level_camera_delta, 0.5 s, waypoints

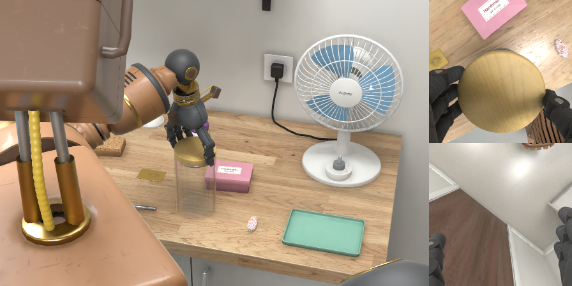R 327 711 509, 0 100 0, -48 0 87, 126, tips 0 -75 145, 23 74 147, 0 74 147, -23 74 147. L -57 917 1412, 8 99 14, 63 6 -77, 92, tips 0 57 145, 23 -48 147, 0 -53 147, -23 -49 147. Camera 1100, -1 54 84, 100 1 0

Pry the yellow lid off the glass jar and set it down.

R500500498 L500488500494501496485t500474499i500514499m500516500r500514499
